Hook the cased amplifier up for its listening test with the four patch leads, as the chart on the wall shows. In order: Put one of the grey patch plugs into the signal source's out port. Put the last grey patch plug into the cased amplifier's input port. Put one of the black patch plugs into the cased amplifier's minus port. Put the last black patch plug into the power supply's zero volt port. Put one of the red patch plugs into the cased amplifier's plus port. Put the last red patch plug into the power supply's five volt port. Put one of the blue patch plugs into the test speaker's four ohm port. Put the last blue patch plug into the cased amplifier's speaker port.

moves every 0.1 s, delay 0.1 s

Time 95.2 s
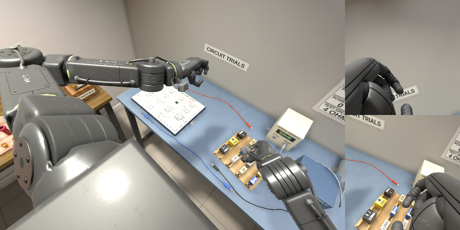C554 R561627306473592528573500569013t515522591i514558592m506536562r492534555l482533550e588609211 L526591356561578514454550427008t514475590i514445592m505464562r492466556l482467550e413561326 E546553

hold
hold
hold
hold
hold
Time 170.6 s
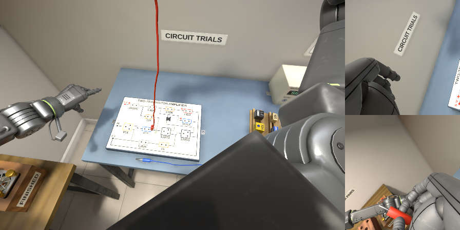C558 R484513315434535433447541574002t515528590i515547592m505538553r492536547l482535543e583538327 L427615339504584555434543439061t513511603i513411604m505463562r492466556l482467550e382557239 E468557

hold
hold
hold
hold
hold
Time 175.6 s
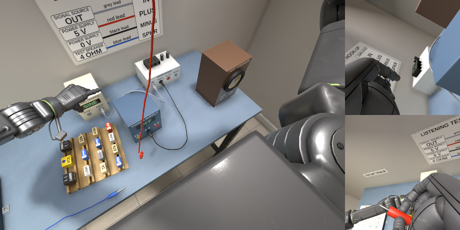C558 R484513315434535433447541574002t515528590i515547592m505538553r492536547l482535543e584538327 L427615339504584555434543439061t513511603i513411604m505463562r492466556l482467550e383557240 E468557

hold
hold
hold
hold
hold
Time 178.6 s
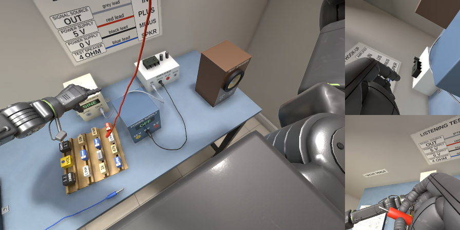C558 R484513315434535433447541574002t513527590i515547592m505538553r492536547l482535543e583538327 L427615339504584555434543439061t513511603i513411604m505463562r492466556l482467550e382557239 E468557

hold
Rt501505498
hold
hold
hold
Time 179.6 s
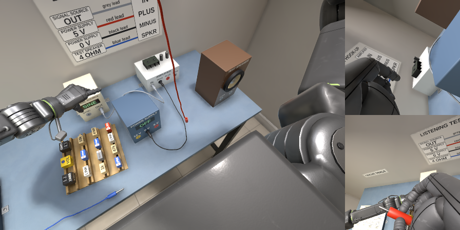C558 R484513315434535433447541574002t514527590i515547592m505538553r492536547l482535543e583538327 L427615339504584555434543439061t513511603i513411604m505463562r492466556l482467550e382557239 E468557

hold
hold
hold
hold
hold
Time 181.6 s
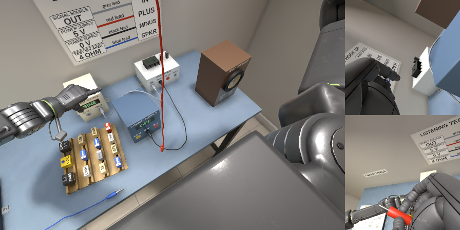C558 R484513315434535433447541574002t515527591i515547592m505538553r492536547l482535543e583538327 L427615339504584555434543439061t513511603i513411604m505463562r492466556l482467550e382557239 E468557

hold
R502500500
R505502501500500499500
R510503503
R514505505500499498500
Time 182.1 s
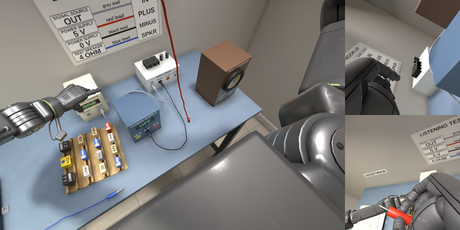C558 R484513316434535433447541574002t515527591i515547592m505538553r492536547l482535543e583538327 L427615339504584555434543439061t513511603i513411604m505463562r492466556l482467550e382557239 E468557

R518507508500499498500
R522509510500498497500
R524510512500499496500
R526510512500498496500
R526510512500498496500
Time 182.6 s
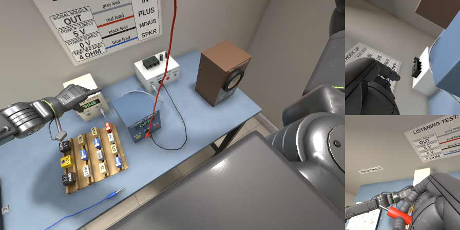C558 R493517320437537432447543573002t515527591i515547592m505538553r492536547l482535543e590541322 L427615339504584555434543439061t513511603i513411604m505463562r492466556l482467550e382557239 E468557

R526510511500498496500
R524511511500499496500t500505498
R522511510500499497500t500505497
R519513508499499497500
R515514507t501505498
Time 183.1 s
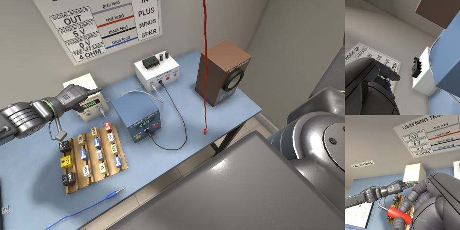C558 R502521325440540431448546572002t514528591i515547592m505538553r492536547l482535543e595543318 L427615339504584555434543439061t513511603i513411604m505463562r492466556l482467550e382557239 E468557

R511517504499499498500
R506519502
R504520501499500499500
R502520500499500499500
R501520499499500499500
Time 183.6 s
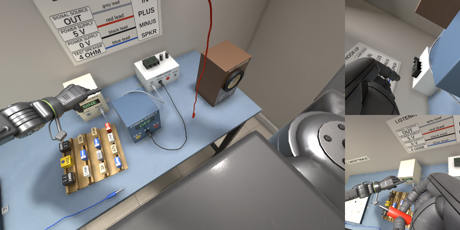C558 R507529327441540430448548571002t514528590i515547592m505538553r492536547l482535543e600544313 L427615339504584555434543439061t513511603i513411604m505463562r492466556l482467550e382557239 E468557

R501520499499500499500
R501518499
R501515499499500499500
R501511499
R500507499
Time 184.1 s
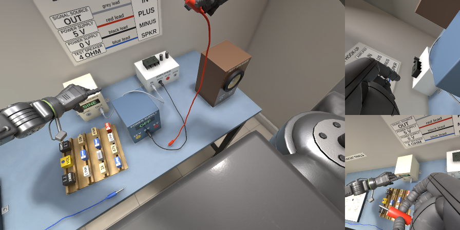C558 R508537328442539429449550569002t514528590i515547592m505538553r492536547l482535543e603545308 L427615339504584555434543439061t513511603i513411604m505463562r492466556l482467550e382557239 E468557

R500504499
hold
hold
hold
hold
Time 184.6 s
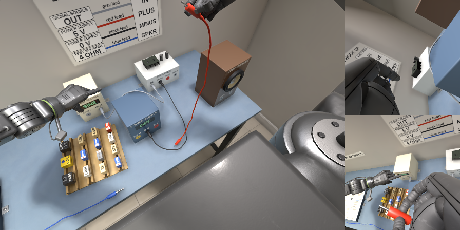C558 R508539328442539429449551569002t514528590i515547592m505538553r492536547l482535543e604545308 L427615339504584555434543439061t513511603i513411604m505463562r492466556l482467550e382557239 E468557

hold
R496498496
R492497494499500500500
R484495491499500501500
R477493489
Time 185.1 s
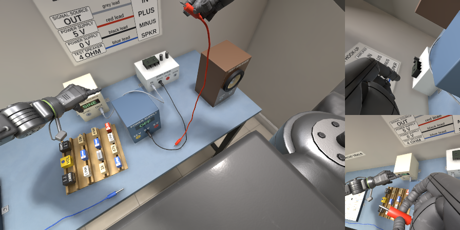C558 R506538327442539428449551569002t514528590i515547592m505538553r492536547l482535543e602545310 L427615339504584555434543439061t513511603i513411604m505463562r492466556l482467550e382557239 E468557

R469491485499499501500
R464489483499499501500
R463487481498499501500
R465486482i501494496e472495526
R471485485499501501500t501507497i502493495
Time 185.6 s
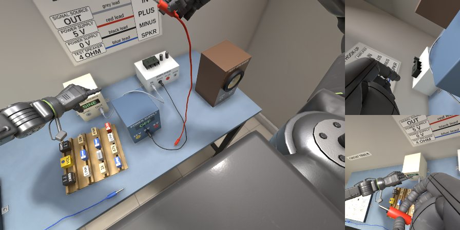C558 R493534321442537427447552568002t514528590i515547592m505538553r492536547l482535543e593545320 L427615339504584555434543439061t513511603i513411604m505463562r492466556l482467550e382557239 E468557

R478484488t501508497i502492495
R486486492499502501500t501507497
R493490496499503501500t501504498i500495497
R498496499500503500500
R501504501500503500500
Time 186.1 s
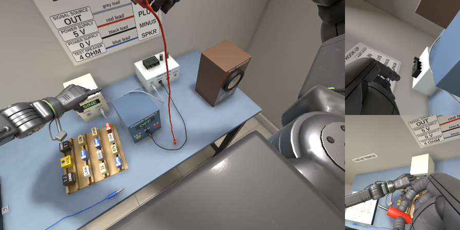C558 R486529318440535428449552568002t515528590i517547592m505538553r492536547l482535543e587543325 L427615339504584555434543439061t513511603i513411604m505463562r492466556l482467550e382558239 E468557

R505514503500503499500
R509523506500504498500
R515532510499505497500
R519539514499506495500
R525547518499506493500t500505498
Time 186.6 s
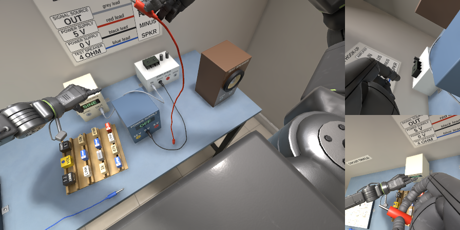C558 R488536321437536431453553570002t515527590i516547592m505538553r492536547l482535543e592545321 L427615339504584555434543439061t513511603i513411604m505463562r492466556l482467550e382558239 E468557

R528552521498507492500t501506498i501493496
R531555522498508491500t501508497
R532557523498508491500t501509497i501491495
R533557523498508490500t501510496i502490494
R532557524498508490500t501511495i502489493
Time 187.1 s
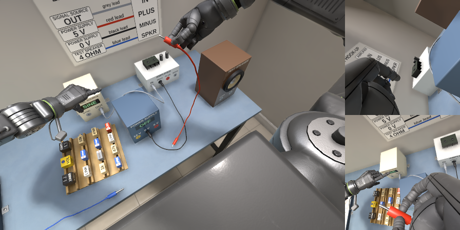C558 R499558330435541436466560573002t515528590i516547592m505538553r492536547l482535543e603547310 L427615339504584555434543439061t513511603i513411604m505463562r492466556l482467550e382558239 E468557

R529557525498510489500
R524558526499512489500t501510495
R517558527499514488500
R510558529500516488500
R502558531500519487500
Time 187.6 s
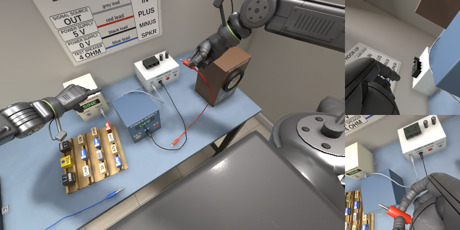C558 R511585343432549446489566574001t515528590i517547592m505538553r492536547l482535543e606547305 L427615339504584555434543439061t513511603i513411604m505463562r492466556l482467550e382558240 E468557

R497558533501521487500
R493559534501523486500
R491558534501523486500
R490558534501524486500e469524532
R490558535502524486500
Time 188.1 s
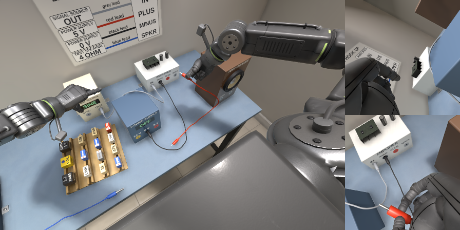C558 R510608357429561464520566573001t515528590i517547592m505538553r492536547l482535543e599553313 L427615339504584555434543439061t513511603i513411604m505463562r492466556l482467550e382558239 E468557

R489557535502524486500
R489558535502524486500
R489557534502524486500
R489555533502523487500
R490549530502520488500
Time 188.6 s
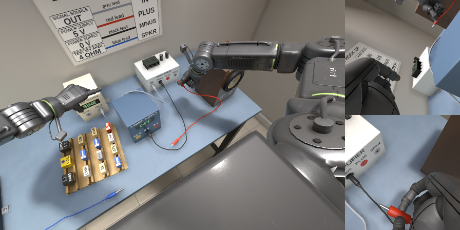C558 R507636374436576490558556558001t515528590i517547592m505538553r492536547l482535543e580567327 L427615339504584555434543439061t513511603i513411604m505463562r492466556l482467550e382557239 E468557

R491542525501518490500e454524516
R492531519501514492500
R494521513501510494500
R496511507
R498504503501503499500
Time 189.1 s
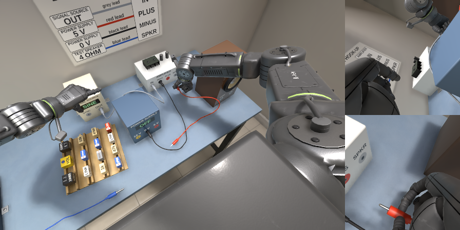C558 R505652383445584502575548545001t515528590i517547592m505538553r492536547l482535543e568574331 L427615339504584555434543439061t513511603i513411604m505463562r492466556l482467550e382558239 E468557

Rt502507497i500492495
R499499499t502504499i500495497
hold
Rt500504498i501495497
hold
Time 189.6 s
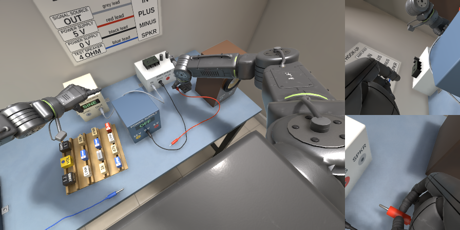C558 R504653384446584504577547543002t516528591i516547592m505538553r492536547l482535543e566575332 L427615339504584555434543439061t513511603i513411604m505463562r492466556l482467550e382557239 E468557

hold
hold
Rt501505498
hold
hold
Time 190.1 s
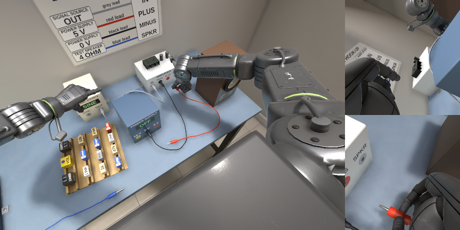C558 R504653384446584504577547544002t515527590i515546592m505538553r492536547l482535543e566575332 L427615339504584555434543439061t513511603i513411604m505463562r492466556l482467550e382557239 E468557

hold
hold
hold
hold
hold
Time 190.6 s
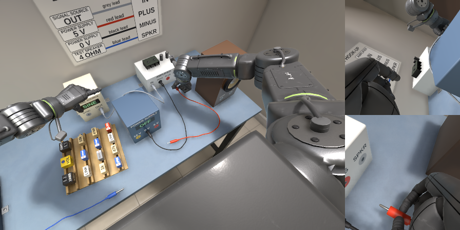C558 R504653384446584504577547544002t516527590i516546592m505538553r492536547l482535543e566575332 L427615339504584555434543439061t513511603i513411604m505463562r492466556l482467550e382557239 E468557

hold
hold
hold
R498503507501499500500
R496507514
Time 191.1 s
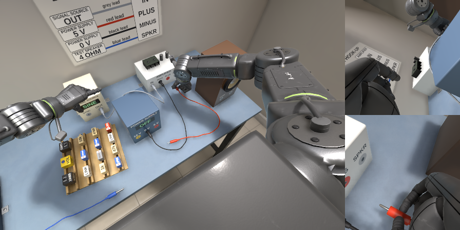C558 R504653384446584504577547544002t516527590i516546592m505538553r492536547l482535543e566575332 L427615339504584555434543439061t513511603i513411604m505463562r492466556l482467550e382557239 E468557

R495511520501498500500
R495511520t499506498i501494496
R496507515t500507497i502493495
R498503507t500508497i502492495
Rt501509496
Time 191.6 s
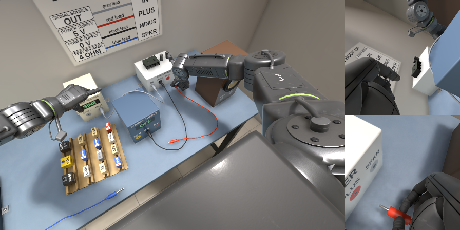C558 R502657392446584503576547545002t515528590i516546592m505538553r492536547l482535543e559578332 L427615339504584555434543439061t513511603i513411604m505463562r492466556l482467550e382557239 E468557

Ri501491494
Rt500506498i499494497
Rt501505498
hold
hold
